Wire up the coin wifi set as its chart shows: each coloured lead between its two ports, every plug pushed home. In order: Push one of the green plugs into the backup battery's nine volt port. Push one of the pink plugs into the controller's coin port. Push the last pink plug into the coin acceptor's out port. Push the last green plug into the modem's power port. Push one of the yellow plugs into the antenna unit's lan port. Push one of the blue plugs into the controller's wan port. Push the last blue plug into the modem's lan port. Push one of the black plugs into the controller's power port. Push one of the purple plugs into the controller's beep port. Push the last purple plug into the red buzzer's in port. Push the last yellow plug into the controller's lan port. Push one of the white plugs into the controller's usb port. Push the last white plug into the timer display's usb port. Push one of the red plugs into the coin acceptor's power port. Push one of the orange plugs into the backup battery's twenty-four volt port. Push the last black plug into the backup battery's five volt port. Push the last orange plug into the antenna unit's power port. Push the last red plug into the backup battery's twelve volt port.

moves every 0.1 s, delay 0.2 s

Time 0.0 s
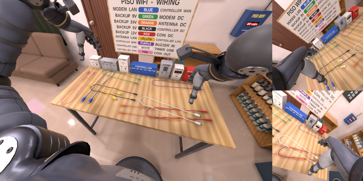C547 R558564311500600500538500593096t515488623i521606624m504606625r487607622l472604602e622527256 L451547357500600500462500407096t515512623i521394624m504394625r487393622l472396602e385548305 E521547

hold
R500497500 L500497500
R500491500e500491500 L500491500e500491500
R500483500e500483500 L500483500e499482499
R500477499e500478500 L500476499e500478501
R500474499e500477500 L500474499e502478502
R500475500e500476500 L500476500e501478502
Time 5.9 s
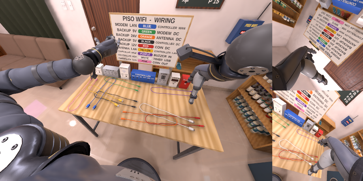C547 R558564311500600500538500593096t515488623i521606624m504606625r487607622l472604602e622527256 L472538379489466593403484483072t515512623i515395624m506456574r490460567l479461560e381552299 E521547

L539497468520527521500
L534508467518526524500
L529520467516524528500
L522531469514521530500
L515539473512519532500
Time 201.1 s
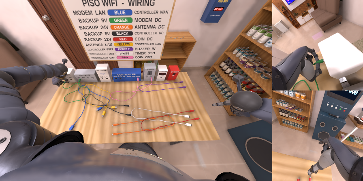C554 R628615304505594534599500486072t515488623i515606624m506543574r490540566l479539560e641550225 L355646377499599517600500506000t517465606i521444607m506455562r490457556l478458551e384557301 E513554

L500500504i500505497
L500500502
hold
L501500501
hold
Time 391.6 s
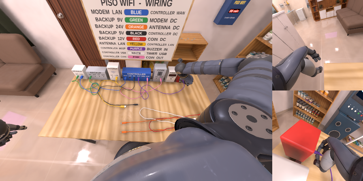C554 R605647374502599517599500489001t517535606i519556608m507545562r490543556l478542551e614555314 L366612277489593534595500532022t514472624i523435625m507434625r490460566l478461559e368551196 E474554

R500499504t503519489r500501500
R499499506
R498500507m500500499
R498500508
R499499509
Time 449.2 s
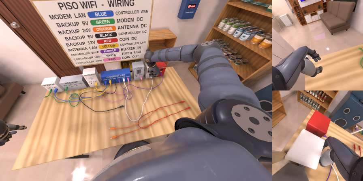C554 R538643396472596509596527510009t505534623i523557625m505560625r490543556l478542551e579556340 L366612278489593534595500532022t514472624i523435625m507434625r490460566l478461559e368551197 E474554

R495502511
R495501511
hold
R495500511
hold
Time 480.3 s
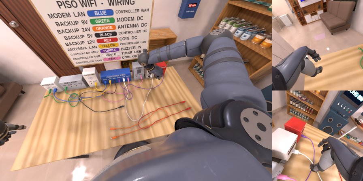C554 R542627372499599515600501501044t515506622i515587622m506544574r490540566l479539560e581545337 L366611277489594534595500532022t514472624i523435625m507434625r490460566l478461559e368551195 E474554

R522504479500519500500t501511495i501490498
R521505480500519500500t501510499
R521505479500519499500t501508500i501495500
R522504479500519499500t499498500i500499500r500501500
R522504479500519500500t500500498i501494498m500500498r500501498l500501498
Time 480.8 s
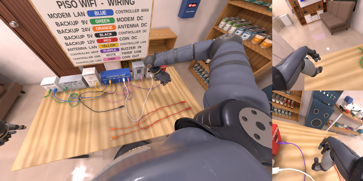C554 R554629360505599515593501463016t517525607i517569607m506543574r490540566l479539560e592548332 L366611277489593534595500532022t514472624i523435625m507434625r490460566l478461559e368551195 E474554

R522504479499519500500t500500499i500498500m501500500r500501500l500501500
R522504479499519500500t501503500m500500501
R521504480500519500500t500500501i500500501m500500501r500500501l500500501e520501487
R521504480500519500500t500505499i501494498m500500498r500500498l500500498e520501486
R522504479500519500500t500502500i500501500m500501500r500499500l500499500e520502485
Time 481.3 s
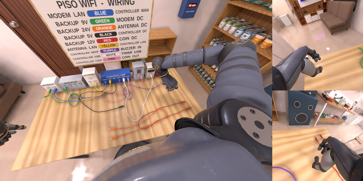C554 R565631350510599512577500436013t517526606i518565607m507543574r490541566l479540560e600550327 L366611277489593534595500532022t514472624i523435625m507434625r490460566l478461559e368551195 E474554

R522505479500519499500i499502500m500500501
R522506480500519499500i499503501r500500501
R521510480500519500500
R521516480500518500500
R519521482499517500500
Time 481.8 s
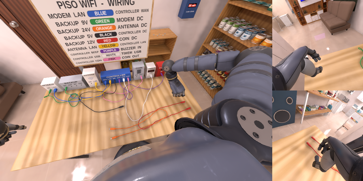C554 R576634339515599509550500413011t517529606i517565607m506543574r490540566l479539560e611551318 L366612277489593534595500532022t514472624i523435625m507434625r490460566l478461559e368551195 E474554

R515520486500513500500
R510515491500509500500
R505508495
R501502499
hold
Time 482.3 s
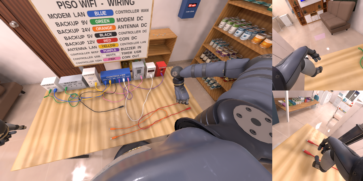C554 R585643330516599504525500403011t517529606i517565608m506543575r490540566l479539560e616553311 L366611277489593534595500532022t514472624i523435625m507434625r490460566l478461559e368551195 E474554

hold
hold
R505506501500501500500
R510513503
R514519504500501500500
R514521504
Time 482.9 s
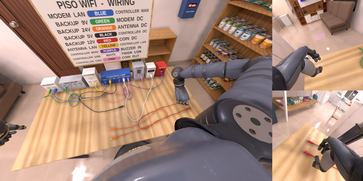C554 R586645330516599504524500403011t517529606i517565608m506543575r490540566l479539560e617554311 L366612277489593534595500532022t514472624i523435625m507434625r490460566l478461559e368551195 E474554

R509519502500501500500
R503515500
R500512500
R500509500
R500505500
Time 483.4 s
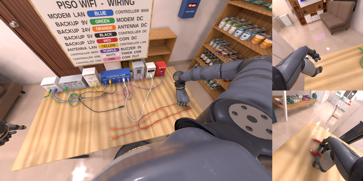C554 R591655331516599503522499403011t517529606i517565608m506543575r490540566l479539560e614556313 L366611277489593534595500532022t514472624i523435625m507434625r490460566l478461559e368551195 E474554

hold
hold
Rt500499501
Rt500503501i500497501
Rt500504501i501496501
Ri501496501
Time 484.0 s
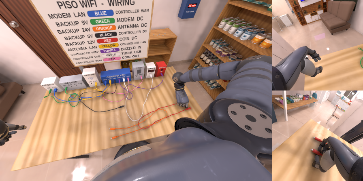C554 R591657331516599504522500403010t518529606i518565607m506543575r490540566l479539560e614556314 L366612277489593534595500532022t514472624i523435625m507434625r490460566l478461559e369551196 E474554

R500503500500500500500t500503500i501495500
Ri500495500
Rt500502500i500495500
Rt499503501i500496501
Rt500500501i500500501
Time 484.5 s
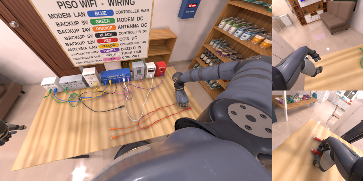C554 R591656331517599504522500403003t518533606i519558607m506543575r490540566l479539560e614556314 L366612277489593534595500532022t514472624i523435625m507434625r490460566l478461559e369551196 E474554

Rt500502499i500498499m500500499r500500499l500501499
Rt500504497i501496497m500500497r500500497l501500497
Rt500506497i501494497l501501497
Rm500500497r500500497
Rt500506498i501493498m500500497r500500497l501500497
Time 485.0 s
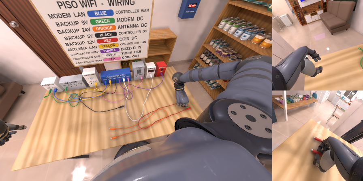C554 R591657331517599504522500403000t518535605i519557606m506543572r490540563l479539557e614556314 L366612277489593534595500532022t514472624i523435625m507434625r490460566l478461559e368551195 E474554

Rm500500497l500500498
Rm500500497r500500497l500500498
R501501500t501507497i502492496m500500497r500500497l500500498
R501498500t501509496i502490495m500500497l500501498
R500493500t501510496m500500497r499501498l500501498
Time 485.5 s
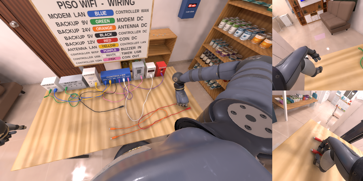C554 R591657331517599504522500403000t518535605i519556607m507544568r491540559l479540554e614556314 L366612277489593534595500532022t514472624i523435625m507434625r490460566l478461559e369551196 E474554

R498483501500499500500t501509496i501491496m500500497
R496474501500498500500t500506498i500494498r500501498l500501498
R492467503500495499500t501505498i500495498m500501498r500501499
R486463505499492499500l500501499
R480467507498489498500t501507497i501493496m500501499r499502499
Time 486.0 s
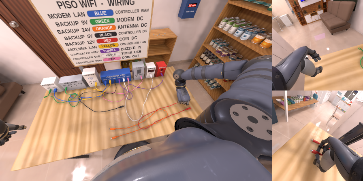C554 R589646332517599504526500403000t517535606i519556608m507544563r490541556l478541551e617554310 L366611277489593534595500532022t514472624i523435625m507434625r490460566l478461559e368551195 E474554

R475474509498487498500t501508496i501492495
R471485511498484497500t501509495i502491494
R468495511498483497500t501506497i501495497
R467500511498482497500t501505498
R467500512499482498500
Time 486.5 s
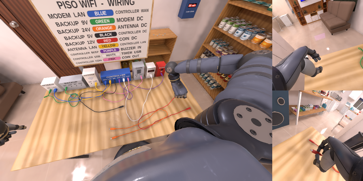C554 R576635337519598506549495413001t518535606i519556607m507545562r490543556l478542551e609553319 L366611277489593534595500532022t514472624i523435625m507434625r490460566l478461559e368551195 E474554

R468500512499482497500
R468500511499482497500
R468500511499481497500
R467500511500481497500e465499519
R467500512500482497500e462498518
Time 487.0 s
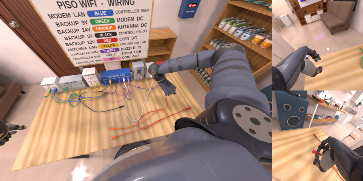C554 R559635344521597510575490435001t518534606i519556608m507545562r490543556l478542551e592554332 L366611277489593534595500532022t514472624i523435625m507434625r490460566l478461559e368551195 E474554

R468499512500482497500
R468500511500482497500
R468500511501482498500
R468500512501482498500
R468500512501481497500
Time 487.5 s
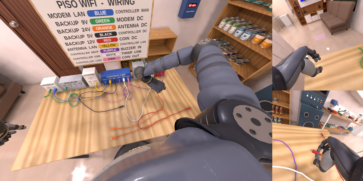C554 R542635350522596518592486463001t518534606i519556608m507545562r490543556l478542551e573554340 L366611277489594534595500532022t514472624i523435625m507434625r490460566l478460559e368551195 E474554

R468500511501481497500
R468500511501482497500
R468499512501482497500
R468500512502482498500
R470501513502483498500
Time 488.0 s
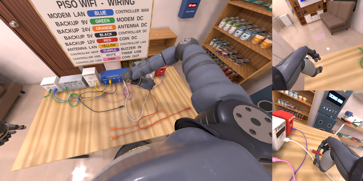C554 R525635357520594526598480496001t518534606i519556608m507545562r490543556l478542551e556554343 L366611277489593534595500532022t514472624i523435625m507434625r490460566l478461559e368551195 E474554

R473502515502485498500t501506497
R480504518501489499500t501505498i501495498
R487506520501493500500t501506497
R493506517t501505498
R496504511
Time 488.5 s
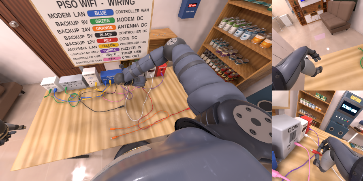C554 R513636365516593532596477517001t518534606i519556608m507545562r490543556l478542551e546554343 L366611277489593534595500532022t514472624i523435625m507434625r490460566l478461559e369551195 E474554

R499502505500500500500
Ri501495497
R500500500
hold
hold
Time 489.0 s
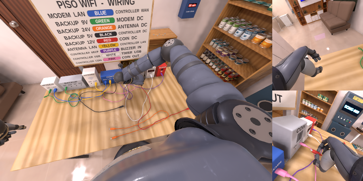C554 R511637370516593533596477518001t518534606i519556608m507545562r490543556l478542551e544555342 L366611277489593534595500532022t514472624i523435625m507434625r490460566l478461559e368551195 E474554

hold
R499502506498501500500
R497505514495503499500
R495509519493505499500
R494512521493505499500
R496516518495503499500t501506497i501494497
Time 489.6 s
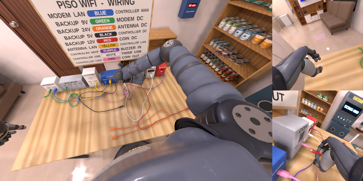C554 R511639373518594528596477517001t518534606i519556608m507545562r490543556l478542551e541557342 L366611277489593534595500532022t514472624i523435625m507434625r490460566l478461559e368551195 E474554

R497516514497502499500t501507497
R498511511t501508496i501492496
R498504510t501507497i501493497
R499501508500500500500t501505498i501495498
R499500506
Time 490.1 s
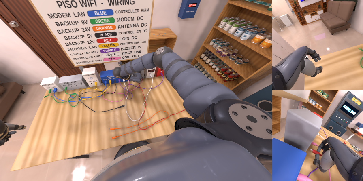C554 R509646381520596520596477513001t518535606i519556608m507545562r490543556l478542551e535563340 L366611277489594534595500532022t514472624i523435625m507434625r490460566l478461559e368551195 E474554

R499500505i501495497
R499500504
Rt501506497
Rt501507496i501493496
Rt501508496
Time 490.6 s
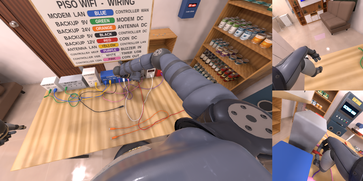C554 R508646384520596520596477513001t518534606i519556608m507545562r490543556l478542551e533564340 L366611277489593534595500532022t514472624i523435625m507434625r490460566l478461559e368551196 E474554

Rt502509496i502491495
Rt502512494i503488493
Rt503518489i504483488m500500501
R500499502t503519489i504483488
R499499504t503519489i504482488
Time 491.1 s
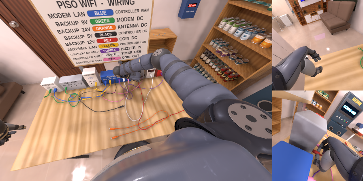C554 R508646384520596520596477513000t518535606i519556608m507545562r490543556l478542551e533564340 L366611277489593534595500532022t514472624i523435625m507434625r490460566l478461559e368551195 E474554

R498499505
R498499507m500500499
R498499508
R497500508
R497500509
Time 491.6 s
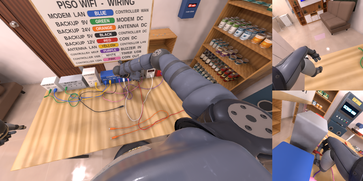C554 R508646385520596520596477513000t517536605i519556608m507545563r490543556l478542551e532564340 L366611277489593534595500532022t514472624i523435625m507434625r490460566l478461559e368551196 E474554

R497500510
R498500511
R498500508
hold
hold
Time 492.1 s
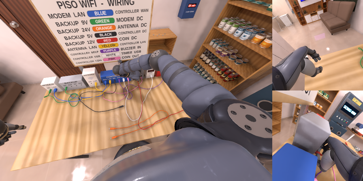C554 R507646387520596519596477513000t516536605i519556608m507545562r490543556l478542551e531565340 L366611277489593534595500532022t514472624i523435625m507434625r490460566l478461559e368551196 E474554

R498500504t503514492i503485491
R499500501t501505498i501494498
R499500501t500499500i500501500
R499499501t500498500i500502499
R499496500t500497500i500502499
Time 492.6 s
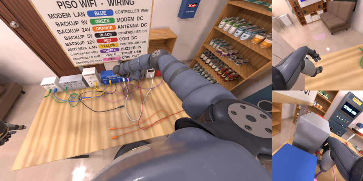C554 R508646386520596520596477513000t516536606i518557609m507545562r490543556l478542551e531565340 L366611277489593534595500532022t514472624i523435625m507434625r490460566l478461559e368551196 E474554

R500492499t500496500i499503499
R504484496500499501500t501494500i499508499m500499505r500498504l500498504
R511477494500497502500t501495501i499507500m500499506r500499504l500499503
R521473491501495503500i500504500m500501507r500498507l501498506
R531473488502493504500t501499500m500500506l501500503
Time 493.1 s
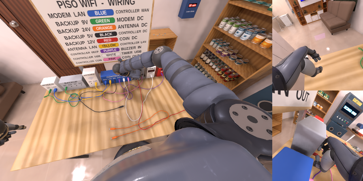C554 R509641385519596520596478514009t516530606i518564607m507544565r490541558l478541553e534561340 L366611277489594534595500532022t514472624i523435625m507434625r490460566l478460559e369551195 E474554

R539476486503491505500t501500500m500500505r500500503l500500503
R543479485503490506500m500499504r500500502l500500502
R544481484502490507500r500500502
R545481483502489507500
R545482483501489507500r500500501l501500501
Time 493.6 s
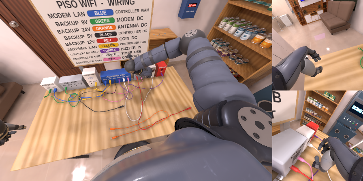C554 R528627378505596528594487530012t517528606i518566608m507543574r490540565l478540558e568544341 L366611277489593534595500532022t514472624i523435625m507434625r490460566l478461559e368551195 E474554

R544483483501490507500e575500468
R542483484501490507500r500500501e573510460
R540484485501491506500l500499501e567514454
R530488489501493505500e549510460
R519492493501496504500
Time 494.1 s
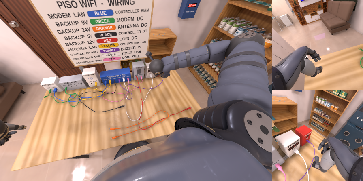C554 R548619370488595529589497546012t517528606i518566608m507543574r490540566l479540559e599544327 L366611277489593534595500532022t514472624i523435625m507434625r490460566l478461559e368551195 E474554

R509496497
R503499500500499500500
R500500501
hold
B500500499
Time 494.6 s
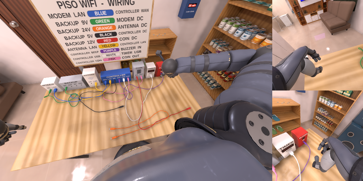C554 R555616367482594529586500551012t517528606i518566608m507543574r490540566l478539560e614547314 L366612277489593534595500532022t514472624i523435625m507434625r490460566l478461559e369551195 E474554

B500500489
B500500472
R501500500 L501500501 B500500458
R502501500 B500500458
B500500470
hold
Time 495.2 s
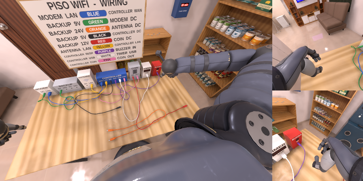C554 R556616367482594529586500551012t517528606i518566608m507543574r490540566l478539560e614547314 L366612277489593534595500532022t514472624i523435625m507434625r490460566l478461559e369551196 E474554

L498500498
hold
R499499500
hold
hold
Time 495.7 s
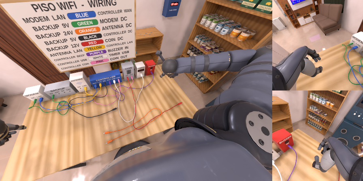C554 R556616367482594529586500551012t517528606i518566608m507543574r490540566l478539560e614547314 L366611277489594534595500532022t514472624i523435625m507434625r490460566l478461559e369551196 E474554

R500500500
hold
hold
L500500500
E501500
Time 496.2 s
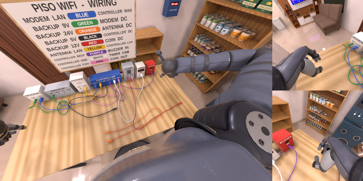C554 R555616367482594529586500551012t517528606i518566608m507543574r490540566l478539560e614547314 L366611277489593534595500532022t514472624i523435625m507434625r490460566l478461559e368551195 E474554

E514500
E539500
E565500
E575500
E563500
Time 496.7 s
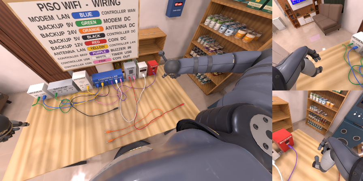C554 R562616364484594530588500547012t517528606i518566608m507543574r490540566l478539560e618547308 L368611284490593534596500527022t514472624i523435625m507434625r490460566l478461559e367551202 E477554

hold
hold
hold
hold
hold
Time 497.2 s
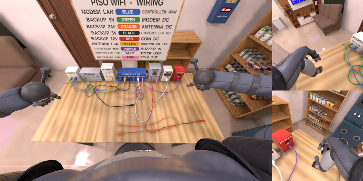C554 R597616341493594534598500520012t517528606i518566608m507543574r490540566l478539560e635547272 L389611320501593535600500498022t514472624i523435625m507434625r490460566l478461559e364551242 E494554

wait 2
Lt500502501i500498501m500501500
Lt500510502i499488502m499507496
Lt500524502i497474502m498518478
Lt501532499i494467498m499520462
Lt501530497i494473496m502514462
Li495486496m501503474
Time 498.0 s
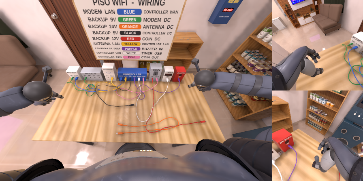C554 R598616341493594534598500519012t517528606i518566608m507543574r490540566l478539560e635547272 L389611321501593535600500498035t514483626i522421628m504444617r490460566l478461559e364551243 E494554

Lm500500488
Lm500500495
Lm500500498
hold
Lm500500499
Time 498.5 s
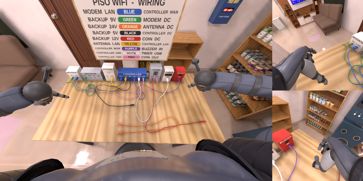C554 R598616341493594534598500519012t517528606i518566608m507543574r490540566l478539560e635547272 L389611321501593535600500498072t515512623i515395624m506456574r490460566l478461559e364551243 E494554

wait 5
L507502498500497500500t500495501i500503501
L516505495499494500500t500485501i500516500
L529509492498489500500t500484500i500518497
L539513489498485500500t500487495i500515492
L546515488497482500500t500490489i501513484
L548516487497481499500t500489484i501511487e526504563
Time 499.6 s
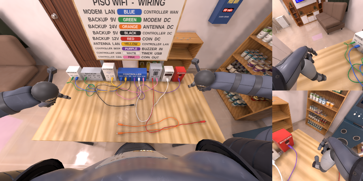C554 R598616341493594534598500519012t517528606i518566608m507543574r490540566l478539560e635547272 L395613319498594534600500507051t516499624i515410624m506456574r490460566l478460559e365552251 E494554

L549516486497481499500t501490487i501510492e531496563
L549515486497480499500t501488492i501509498e538494561
L549516486497480498500t501490498i501505500e543493556
L549516486497480498500t501490499i501505500e545492550
L548516486497480498500t500501500i500501500e547491545
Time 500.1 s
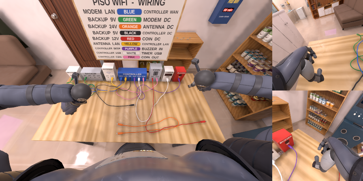C554 R598616341493594534598500519012t517528606i518566608m507543574r490540566l478539560e635547272 L420622311488595528592500540024t517481607i517429608m506456574r490460566l478460559e380553282 E494554

L548516486497480498500t500499499i501506498m500500498r500500498l500500499e548493539
L549516486497480497500t499500500i500502500m501500500r500500501l500500501e545502530
L549516486497480497500t500497500m500500501r500500501e536516521
L549516486498481497500i500502500m500500501r500500501l501500501e533523516
L549516486498481497500t501493498i501507497m500500498r500500498l501500498
